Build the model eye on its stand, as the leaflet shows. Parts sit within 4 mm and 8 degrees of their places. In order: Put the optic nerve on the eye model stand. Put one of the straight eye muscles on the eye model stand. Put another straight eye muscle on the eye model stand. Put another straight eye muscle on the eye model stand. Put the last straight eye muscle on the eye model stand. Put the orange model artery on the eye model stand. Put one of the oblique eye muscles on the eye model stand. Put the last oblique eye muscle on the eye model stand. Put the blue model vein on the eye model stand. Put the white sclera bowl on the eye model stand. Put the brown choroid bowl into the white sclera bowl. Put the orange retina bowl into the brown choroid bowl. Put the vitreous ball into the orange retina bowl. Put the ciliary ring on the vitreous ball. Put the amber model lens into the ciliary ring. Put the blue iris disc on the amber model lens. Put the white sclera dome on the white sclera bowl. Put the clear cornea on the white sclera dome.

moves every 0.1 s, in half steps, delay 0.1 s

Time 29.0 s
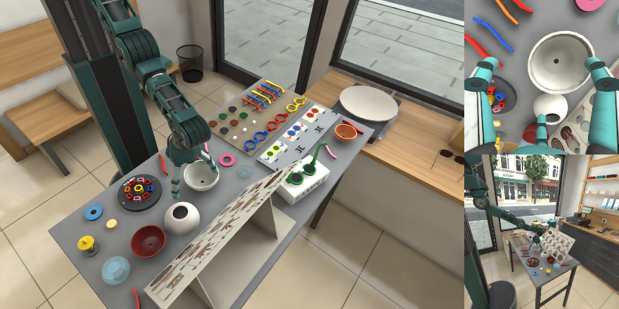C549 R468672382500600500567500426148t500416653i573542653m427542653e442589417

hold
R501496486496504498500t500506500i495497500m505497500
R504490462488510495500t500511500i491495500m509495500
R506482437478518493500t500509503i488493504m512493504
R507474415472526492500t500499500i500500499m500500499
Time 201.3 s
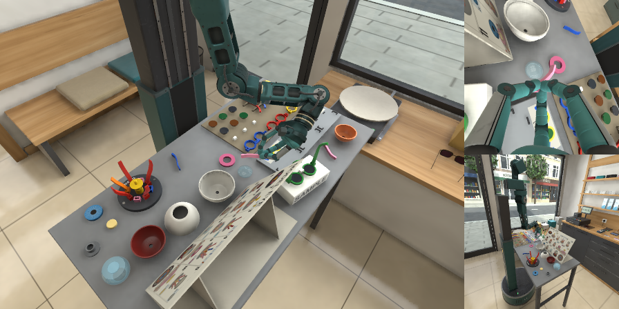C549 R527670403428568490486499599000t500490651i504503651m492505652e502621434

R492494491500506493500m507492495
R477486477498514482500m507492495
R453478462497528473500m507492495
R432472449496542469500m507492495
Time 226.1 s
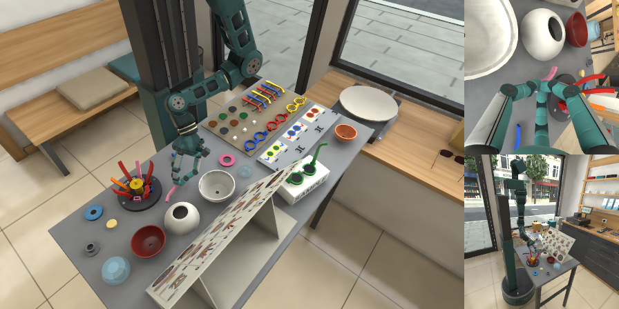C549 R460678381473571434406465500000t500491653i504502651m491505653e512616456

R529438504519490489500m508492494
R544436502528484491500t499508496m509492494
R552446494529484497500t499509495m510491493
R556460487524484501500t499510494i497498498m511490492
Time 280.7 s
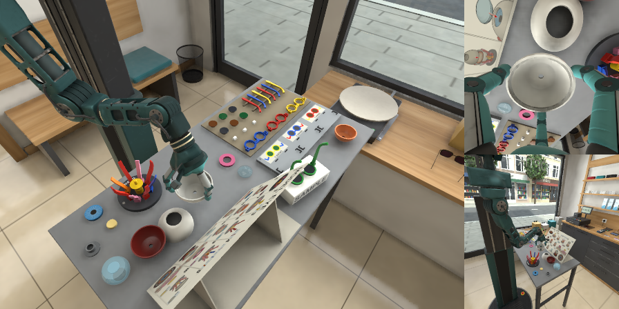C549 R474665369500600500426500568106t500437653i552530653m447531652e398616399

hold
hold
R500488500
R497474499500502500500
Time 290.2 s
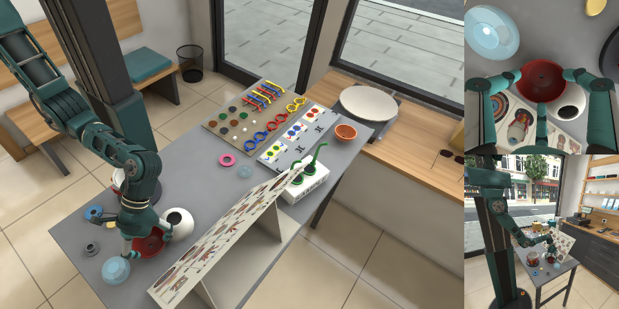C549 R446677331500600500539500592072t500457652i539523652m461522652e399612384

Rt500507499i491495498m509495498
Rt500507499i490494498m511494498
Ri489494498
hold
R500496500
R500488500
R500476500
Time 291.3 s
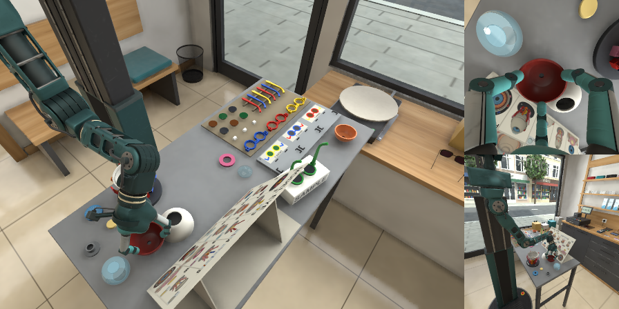C549 R446668331500600500539500592071t500458652i539522652m461522652e399612384

R500490500
hold
hold
R500490500
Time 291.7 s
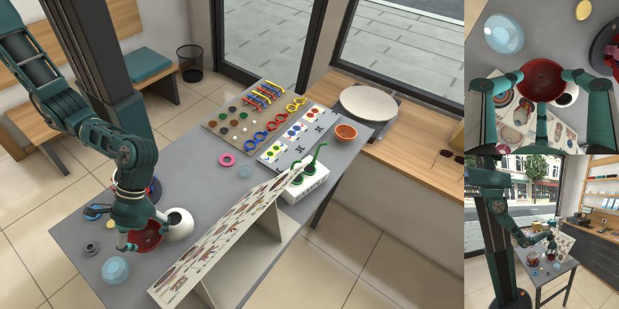C549 R446667331500600500539500592071t500458652i539522652m461522652e399612384

R499476503
R500464512499496498500
R500456528499492498500
R502452550501488497500
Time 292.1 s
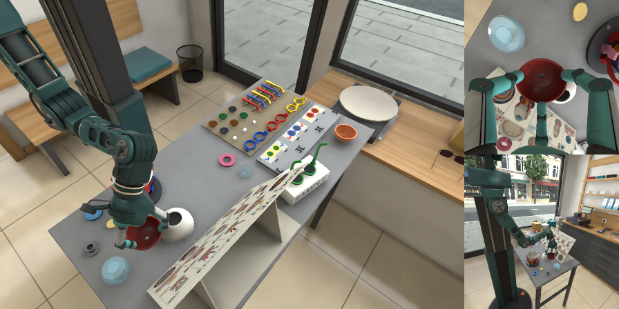C549 R446660333501600499536500593071t500458652i539522652m461522652e398613386

R501450567501484495500
R498452578501482495500
R495452580499480494500
R485458577497476495500
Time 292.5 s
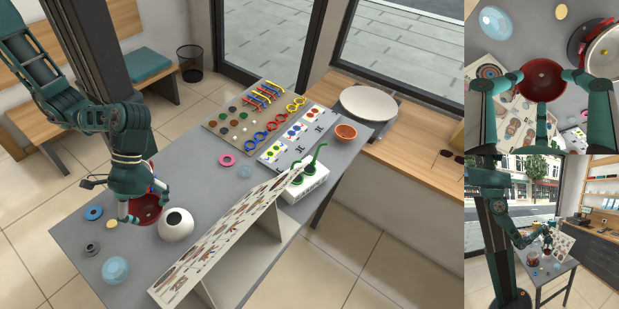C549 R446651347504600500525499597071t500458652i539522652m461522652e393617394

R474468577498474497500
R460486573499470503500
R449502570502468511500
R442508567502472511500
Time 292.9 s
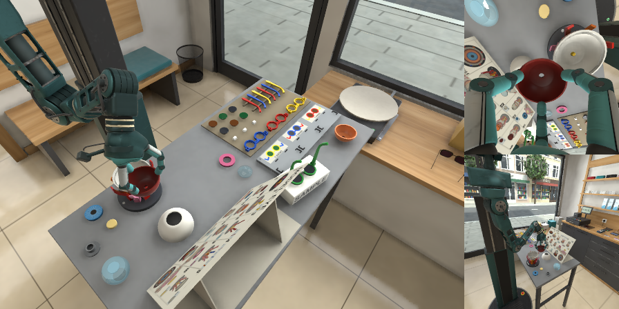C549 R438646365503600499502501600071t500458652i539522652m461522652e382621402

R444510562502480508500
R457526545502488503500
R473544525501494502500
R487546510
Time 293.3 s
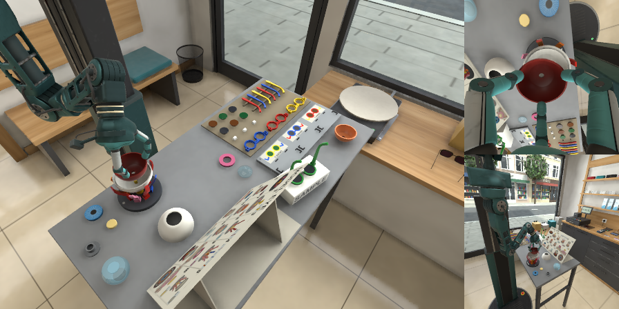C549 R429650375500600500491500600071t500458652i539522652m462522652e370623407

R497538502
R502522499
hold
hold
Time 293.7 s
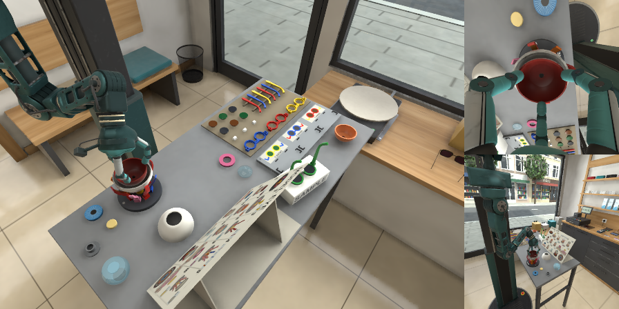C549 R428657375500600500491500600071t500458652i539522652m462522652e367623408

hold
R500508500
R500518500
R500520500
R500514500
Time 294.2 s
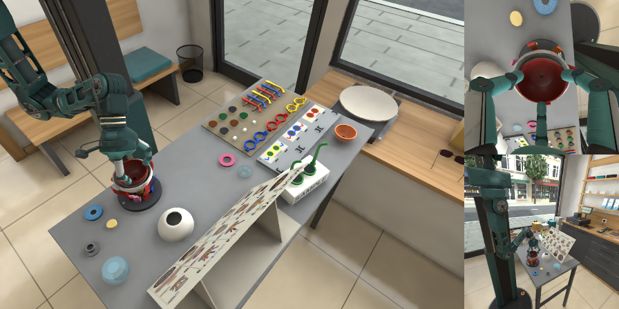C549 R428659375500600500491500600071t500458652i539522652m462522652e366623408

R500510500
R500510500
R500508500
R500506500
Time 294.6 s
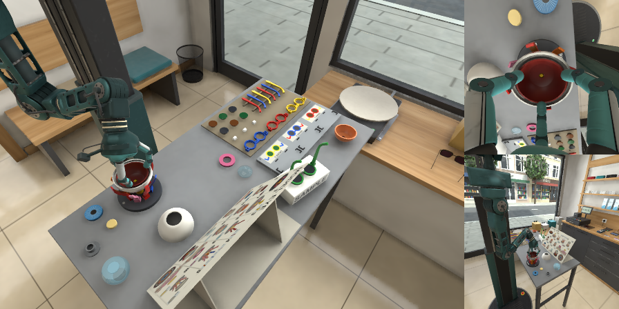C549 R428662375500600500491500600071t500458652i539522652m462522652e366623408

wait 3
R500500500t500505499i492495499m508495499
Rt500499500i497499500m502499500
R500498500t500496500i501501500m498501500
R500496500t500495500i502501500
R500494500
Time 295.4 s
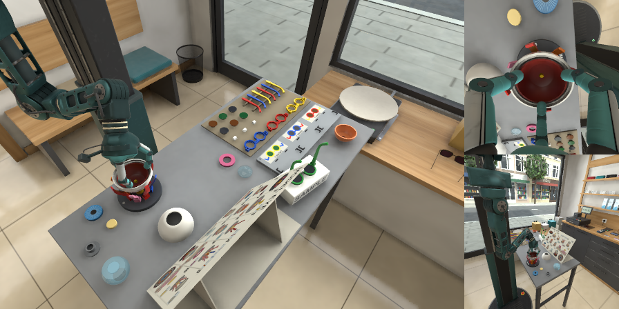C549 R428662375500600500491500600073t500455652i539523652m461522652e366623408

R500494500t500499500
R500492500
hold
hold
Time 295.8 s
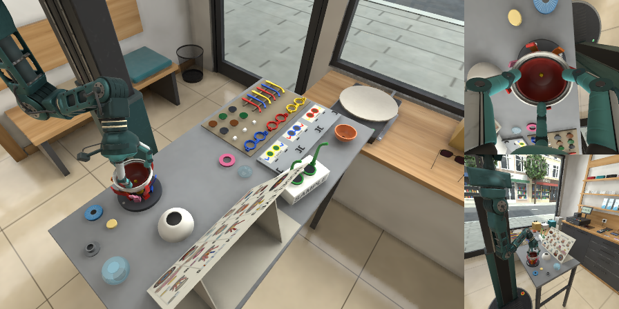C549 R428660375500600500491500600077t500453652i541523652m460523652e366623408

hold
R500490500t500494500i505503500m495503500
R499480498m494503500
R498472489500504500500
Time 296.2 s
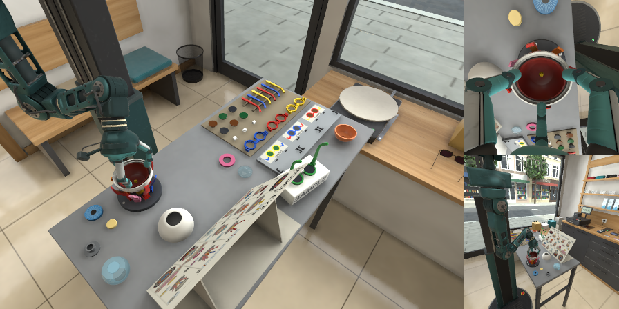C549 R428658375500600500491500600085t500449652i544525652m456525652e367623408

R494472475499508503500
R489482451499514505500
R482494427500520507500
R477500423501522506500
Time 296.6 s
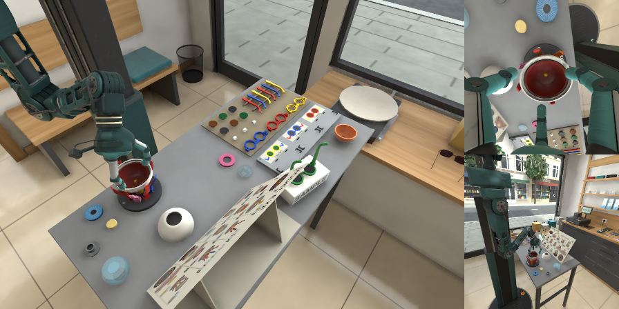C549 R426654365497600500501500600089t500447652i545526652m454526652e372623405

R477498430500522504500
R480498444499516503500
R484498458498512501500
R491498477
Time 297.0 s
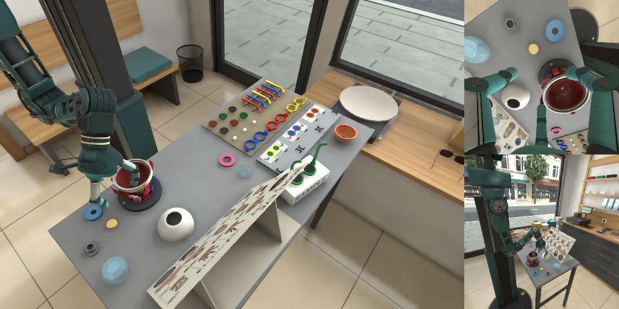C549 R421654353495600501514500599089t500447652i545526652m454526652e375622401

R497500495498502501500
hold
hold
hold
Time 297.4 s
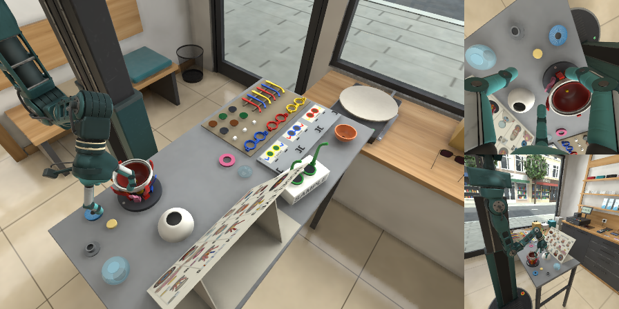C549 R421654352495600500515500599089t500447652i545526652m454526652e375622401

B496500500
B489500500
B480500500
B472500500
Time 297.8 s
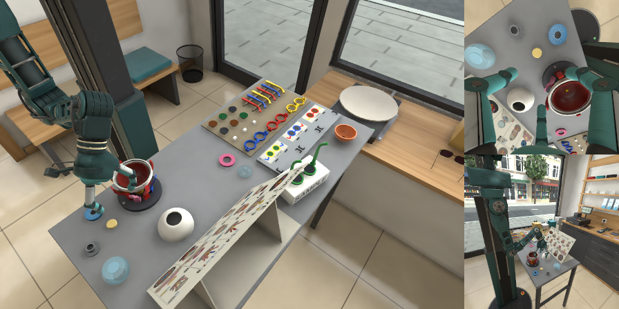C549 R422654354495600501515500599089t500447652i545526652m454526652e378622405

B464500500
B457500500
B451500500
B446500500
